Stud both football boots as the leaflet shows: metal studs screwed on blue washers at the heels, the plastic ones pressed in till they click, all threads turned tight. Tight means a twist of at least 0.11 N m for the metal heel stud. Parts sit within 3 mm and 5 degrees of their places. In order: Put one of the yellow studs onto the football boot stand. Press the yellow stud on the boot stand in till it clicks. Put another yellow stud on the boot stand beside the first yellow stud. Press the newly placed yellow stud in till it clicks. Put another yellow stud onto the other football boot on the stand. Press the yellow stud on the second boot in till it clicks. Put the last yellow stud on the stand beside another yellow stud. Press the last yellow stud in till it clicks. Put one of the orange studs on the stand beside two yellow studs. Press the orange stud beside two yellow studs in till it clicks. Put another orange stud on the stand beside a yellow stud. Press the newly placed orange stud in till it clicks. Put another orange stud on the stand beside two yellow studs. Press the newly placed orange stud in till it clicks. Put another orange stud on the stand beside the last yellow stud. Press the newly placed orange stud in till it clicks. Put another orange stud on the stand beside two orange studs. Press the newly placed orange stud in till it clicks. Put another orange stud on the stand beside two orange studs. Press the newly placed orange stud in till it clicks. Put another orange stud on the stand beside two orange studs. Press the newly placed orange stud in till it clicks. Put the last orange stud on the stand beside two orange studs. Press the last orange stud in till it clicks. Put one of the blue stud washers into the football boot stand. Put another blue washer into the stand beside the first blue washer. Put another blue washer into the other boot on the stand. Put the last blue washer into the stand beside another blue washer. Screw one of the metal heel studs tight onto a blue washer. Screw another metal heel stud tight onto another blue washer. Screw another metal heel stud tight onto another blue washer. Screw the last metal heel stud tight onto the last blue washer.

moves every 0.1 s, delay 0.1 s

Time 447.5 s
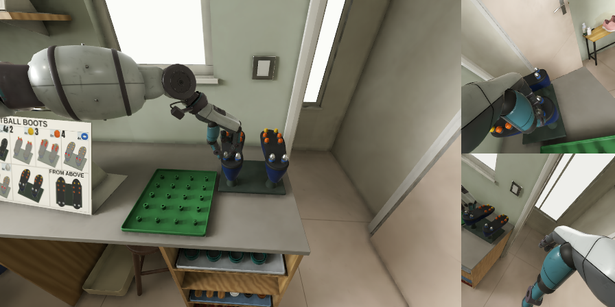C536 R612510303500600501504499600119t521486652i530630654m506630655e671537224 L496584369501600502401502483003t523459653i524428655m509444578e374520308 E503536

L502502499498545501500e532523525
L502502499498550501500e543517529
L502501498498555501500
L502501498498558502500e559506530
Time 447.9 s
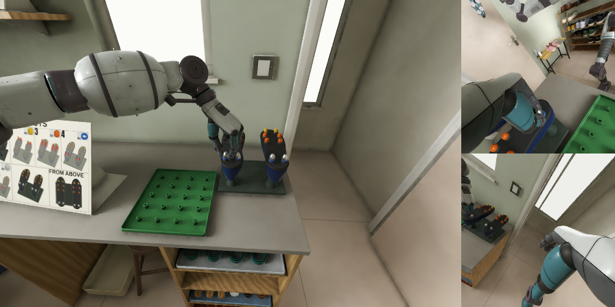C536 R612510303500600501504499600119t521486652i530630654m506630655e671537224 L497584369503600501416502553003t523458653i524427655m509444578e385529317 E503536

L501501498499554502500e556496525
L501501498499546502500e546491517
L500501498499531502500t501480493i504520492
L500501499499515503500
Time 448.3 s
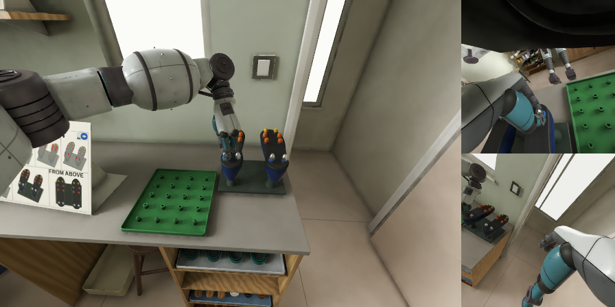C536 R612510303500600501504499600119t521486652i530630654m506630655e671537224 L497584368503600499471502596003t524459653i524427655m509444578e405530326 E503536

hold
hold
hold
hold
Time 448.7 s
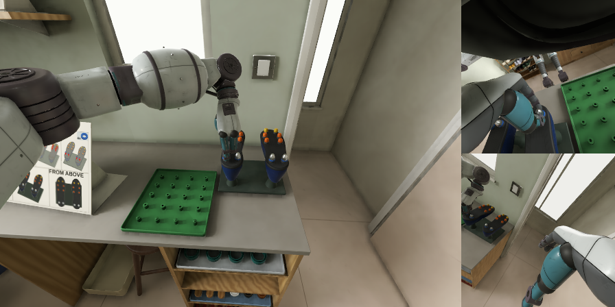C536 R612510303500600501504499600119t521486652i530630654m506630655e671537224 L497584368501600499478502598003t522459653i526428655m509444578e410529328 E503536

Lt502490497i501510497
Lt501500500i500500501
Lt500501500i500499500
hold
Lt500500499i500499499
Lt500501500
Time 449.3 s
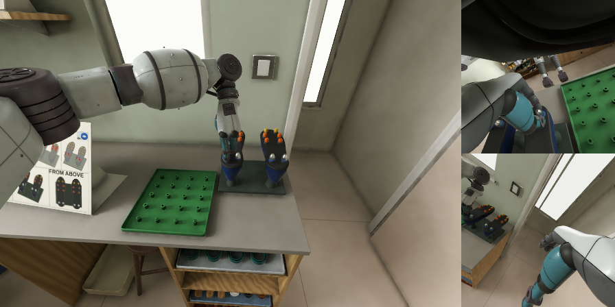C536 R612510303500600501504499600119t521486652i530630654m506630655e671537224 L497584368500600498478502598006t522461653i525426655m509444578e410529328 E503536

Lt501503500i500497500
hold
Lt500502500i499497500m500500502
Lt499500500i499498500m500501507
Li498498500
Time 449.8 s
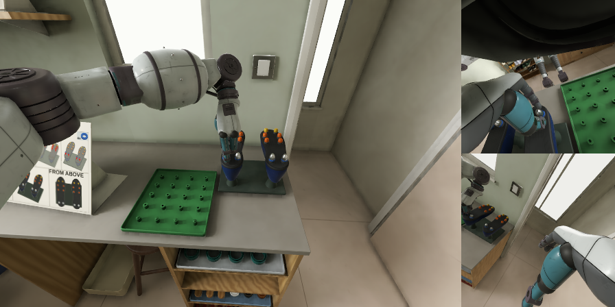C536 R612510303500600501504499600119t521486652i530630654m506630655e671537224 L497584368500600498478502598010t523464653i525423655m509444579e410529328 E503536

Lm500500507
L500500500500492500500m500499505
L500500500500479500500m500498504e482499494
L499500501501464500500m500500503
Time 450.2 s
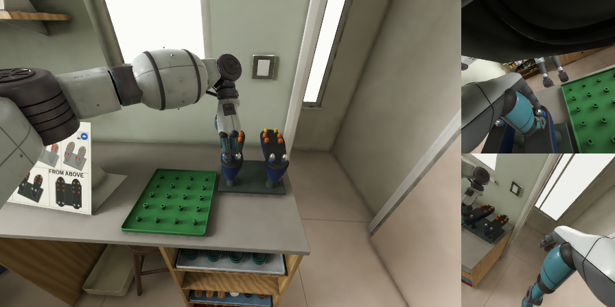C536 R612510303500600501504499600119t521486652i530630654m506630655e671537224 L497584368500600498477502597011t522464653i523421655m509445587e409529328 E503536

L499499501501452499500m500500502e452497480
L498500501501445498500m500500502e446494475
L498499502500442498500m500500502
Re501499499 L498499501500445498500e450485469
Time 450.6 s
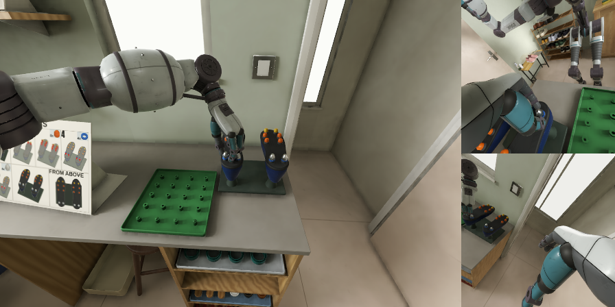C536 R612510303500600501504499600119t521486652i530630654m506630655e671537223 L497585368499600500423500563011t522464653i523421655m509445591e393528321 E503536

L499499500501451498500m500501501
L500499502502456498500i499496500m500501501e471473475
L501501503501461498500
L501502504501466498500i498493501
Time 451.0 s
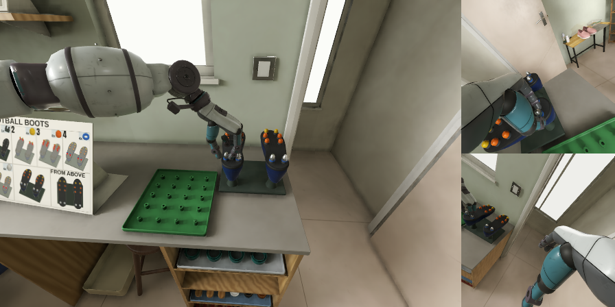C535 R612510303500600501504499600119t521486652i530630654m506630655e672537224 L496584369500600500400500497008t522464653i525425654m509445593e377520310 E503536

L501503502501469499500i498494501e496468487
L500501500501470500500
L499498498501470500500i500501500
L500499498501470500500e503483496
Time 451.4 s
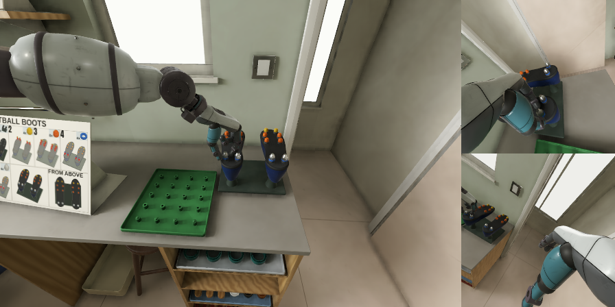C536 R612510303500600501504499600119t521486652i530630654m506630655e671537224 L496585369502600500410502457012t522464653i523419655m509446593e374507304 E503536

L500500499501471500500e500502501
L499501501501471501500i500501500e499516506
L499501501501466501500e504524512
L500500500501459500500
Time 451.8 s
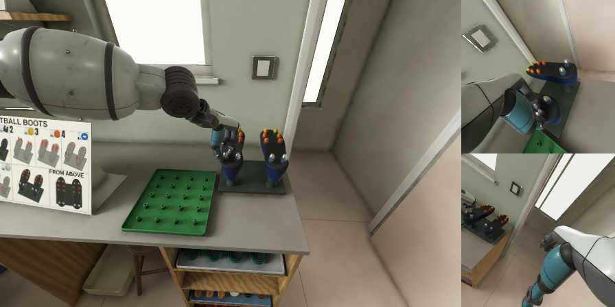C536 R612510303500600501504499600119t521486652i530630654m506630655e671537224 L495584369501600501439501421011t522464653i523420655m509446593e374505304 E503536

L500500499501454500500
L501499498501450501500e540487523
L502500498501447502500
L502500499500444502500e559486528
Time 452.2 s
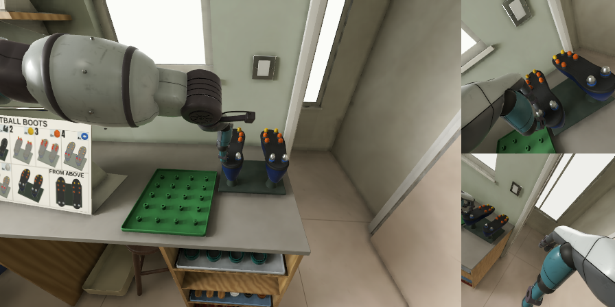C536 R612510303500600501504499600119t521486652i530630654m506630655e671537224 L495584368502600501488501401011t522464653i523420655m509446593e383508311 E503536

L501501499500442502500
L501500498500441502500e565485522
L502500497499444503500e567473514
L502498498499452503500e558469506
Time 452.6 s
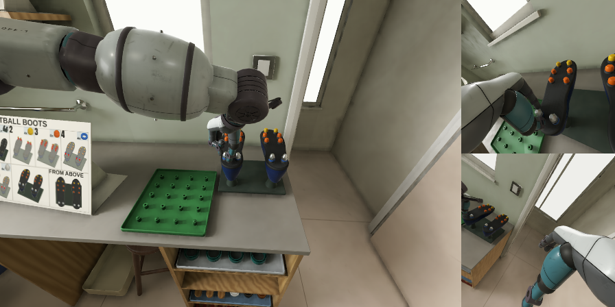C536 R612510303500600501505499600119t521486652i530630654m506630655e671537224 L495585368501600501571500430011t522464653i523420655m509446593e406504321 E503536

L502498499500463502500e545474501
L501499500500479502500
L500499500e513491499
Le505497500
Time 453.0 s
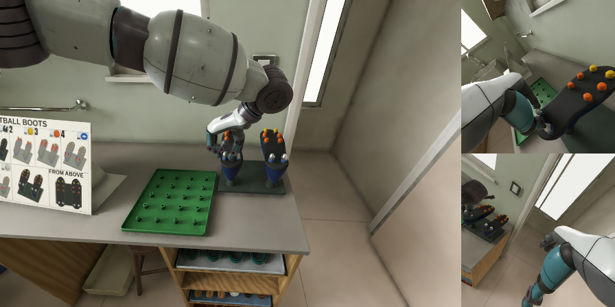C536 R612510303500600501504499600119t521486652i530630654m506630655e671537224 L495584367499600502597501475009t520462652i523420655m509446593e423493322 E503536

Lt501502501
Lt501502501
hold
hold
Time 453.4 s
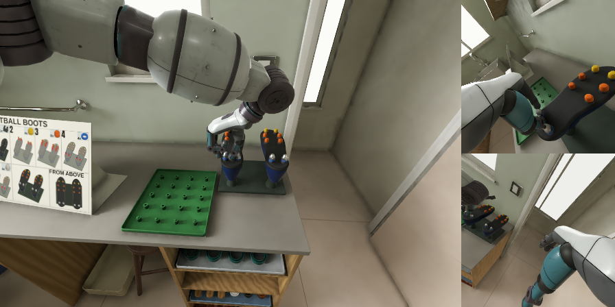C536 R612510303500600501504499600119t521486652i530630654m506630655e671537224 L495584367498600501597502477009t521462653i523420655m509446593e424493322 E503536

L500500501500496500500t500500501i500503500
L500500500500492500500t500496500i501506500
L501501500500493500500t500495500i501506500
Lt500499500i501506500
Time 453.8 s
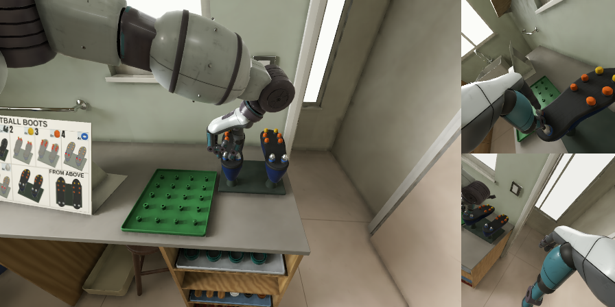C536 R612510303500600501504499600119t521486652i530630654m506630655e671537224 L495584367498600501599502484006t521461654i524424655m509446593e425493323 E503536

Lt500499500i500502500
L499500500500503500500t501492498i501509497m500500498
L500500501500514500500t502483495i503516494m500501496
L500500501500528500500t503477492i504520492e482493493
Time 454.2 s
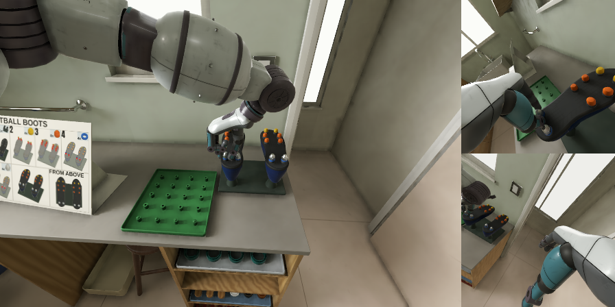C536 R612510303500600501504499600119t521486652i530630654m506630655e671537224 L495584367498600501599502484004t521460654i524427655m509446592e425494323 E503536

L499500501500543500500m500500496e470490488
L498500502500554500500i503521492m500500496
L498500502500558500500m500500496e446497481
L499500503500559499500t505479493m500500496e440502478
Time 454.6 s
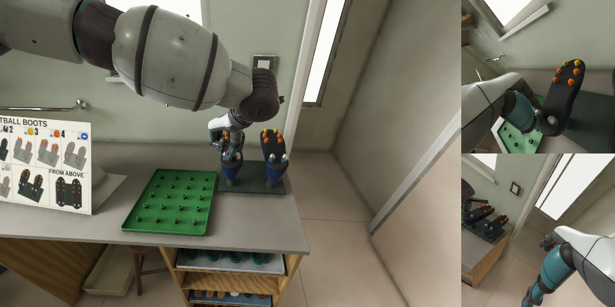C536 R612510303500600501504499600119t521486652i530630654m506630655e671537224 L495584368498600501574502433001t519458653i525427655m509446587e413491319 E503536

L499500502500558499500
L499500502500556498500i503519493m500500496e438516475
L499500502500552498500
L500500502500547498500m500499497e458516480
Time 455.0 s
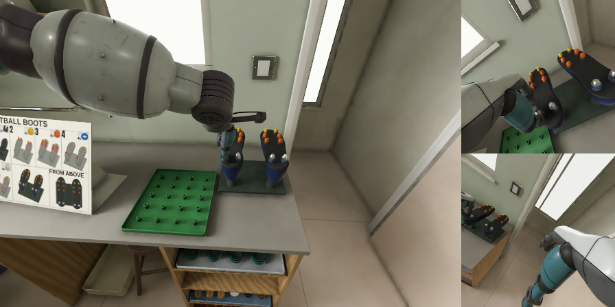C536 R612510303500600501504499600119t521486652i530630654m506630655e671537223 L496584368498600502491501400002t520459653i524428655m509446582e391493310 E503536

L500500502500542498500e471507483
L500500502500536498500
L500501502499531498500t504478493m500499499e487506493
L500501502499529499500e488516498
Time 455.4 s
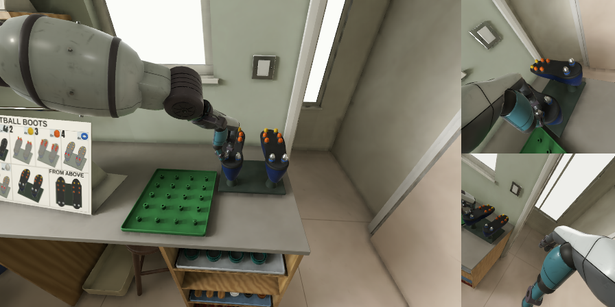C536 R612510303500600501504499600119t521486652i530630654m506630655e671537224 L496584368499600503443502418002t521459653i524428655m509445580e378497303 E503536

L501501502499529499500e486535504
L501501502499529499500e486554509
L500501502498530499500e490555510
Re500499499 L500501501498531499500
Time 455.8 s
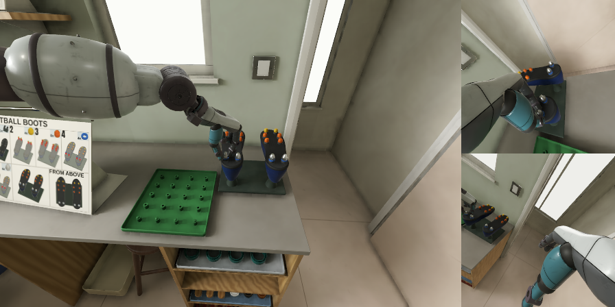C536 R612510303500600501504499600119t521486652i530630654m506630655e671537224 L496584369500600503414502449003t521459653i524428655m509444579e373509304 E503536

L501501501498533499500
L502501500499536500500
L502502500498539500500
L502502500498543501500e532522525
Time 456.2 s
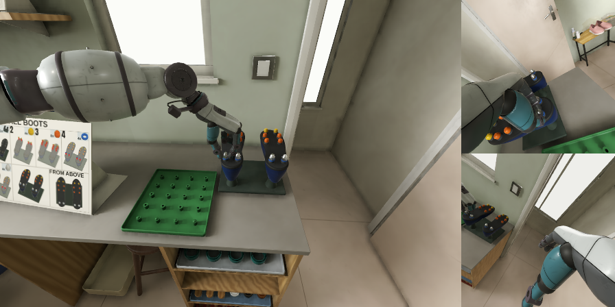C536 R612510303500600501504499600119t521486652i530630654m506630655e671537224 L496584369502600502400502501003t522459653i524428655m509444579e375524309 E503536

L502502499498549501500
L502502499498555501500e549512529
L502502499498558501500
L502502498499556502500e557498526
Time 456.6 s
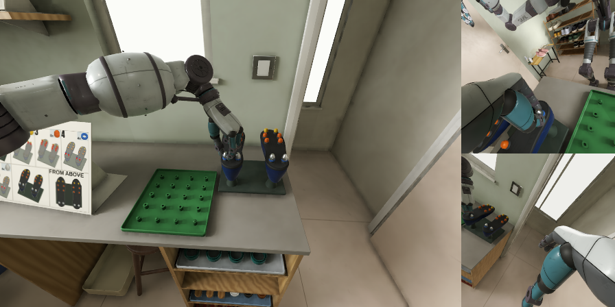C536 R612510303500600501504499600119t521486652i530630654m506630655e671537224 L497584368502600501419501559003t522458653i524427655m509444579e389532319 E503536

L501501498499547502500e548492519
L501501498499534503500
L501501499499518502500
L500501499499506502500
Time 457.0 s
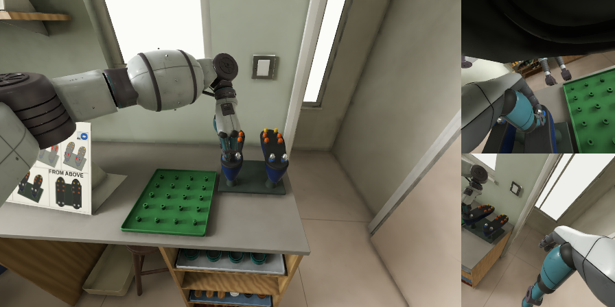C536 R612510303500600501504499600119t521486652i530630654m506630655e671537224 L497584368502600500473501596003t522459653i524427655m509444579e407531327 E503536

hold
hold
Lt501487496i502512496
Lt500498499i500502499
